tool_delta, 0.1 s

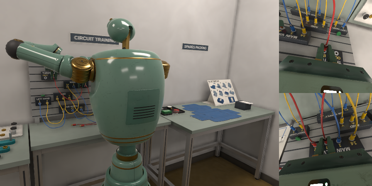R -429 254 1404, -25 86 45, -86 2 -51, 12. L -582 185 1308, -26 86 43, -86 -1 -50, 12. Base. Camera 523, 1 20 98, 100 -5 0

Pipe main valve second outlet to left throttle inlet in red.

R499499502500500500488 L497500501500500500488
